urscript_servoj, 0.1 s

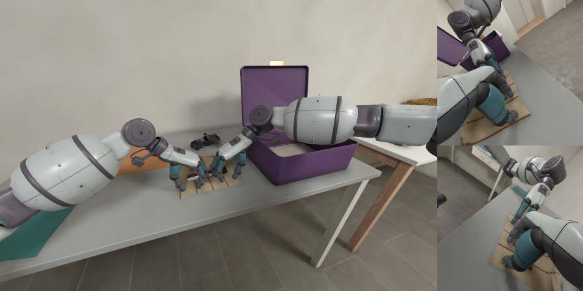R joints -40 125 72 97 134 -58 -65, 737 -196 823, 0 9 -100, -2 100 9, 37, tips 21 29 153, 30 86 155, 6 87 154. L joints 108 32 -64 99 94 -70 -29, 727 -49 823, 0 -7 -100, -2 100 -7, 36, tips 21 -29 153, 30 -86 154, 6 -87 154. Torso joints 241. Base. Head -16 28. Camera 276 -25 1216, 85 -24 -47, -28 -96 0
servoj([-0.6942, 2.1776, 1.2513, 1.6936, 2.3339, -1.0038, -1.1360]) # right
rq_move(176) # right
set_thumb([0.021, 0.029, 0.153]) # right
set_index([0.030, 0.086, 0.155]) # right
set_middle([0.006, 0.087, 0.154]) # right
servoj([1.8840, 0.5581, -1.1186, 1.7310, 1.6390, -1.2254, -0.4984]) # left
rq_move(177) # left
set_thumb([0.021, -0.029, 0.153]) # left
set_index([0.030, -0.086, 0.154]) # left
set_middle([0.006, -0.087, 0.154]) # left
set_torso([0.241])
set_base([0.000, 0.000, 0.0000])
set_head([-0.2805, 0.4852])

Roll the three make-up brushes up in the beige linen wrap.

servoj([-0.7004, 2.1776, 1.2525, 1.6911, 2.3386, -1.0014, -1.1427]) # right
rq_move(202) # right
set_thumb([0.022, 0.040, 0.151]) # right
set_index([0.030, 0.080, 0.153]) # right
set_middle([0.006, 0.084, 0.153]) # right
servoj([1.8792, 0.5584, -1.1183, 1.7294, 1.6396, -1.2209, -0.5028]) # left
rq_move(202) # left
set_thumb([0.022, -0.039, 0.151]) # left
set_index([0.030, -0.079, 0.153]) # left
set_middle([0.006, -0.084, 0.154]) # left
